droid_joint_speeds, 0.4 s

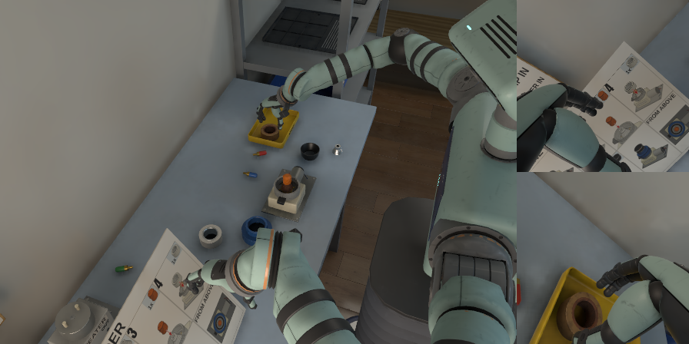R joints 55 67 -67 88 61 -60 83, 566 -368 73, 0 -1 -100, 96 -28 1, 54, tips 12 5 105, 20 72 106, 5 71 105. L joints -7 110 22 132 102 -70 74, 382 325 309, 0 0 -100, -100 0 0, 81, tips 13 10 103, 18 -89 104, 3 -90 105. Torso joints 314. Base. Camera 168 637 990, 28 -63 -73, -93 -37 -4

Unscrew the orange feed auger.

[0.08, -0.02, 0.03, 0.73, 0.06, -0.85, 0.90, 0.55, 0.000, 0.009, 0.000, -0.001, -0.015, 0.000, 0.000, -0.010, 0.000, 0.00, 0.01, 0.00, 0.00, 0.00, 0.01, 0.00, 0.00, 0.000, 0.000, 0.000, 0.000, 0.000, 0.000, 0.000, 0.000, 0.000, 0.000, 0.000, 0.000, 0.000]
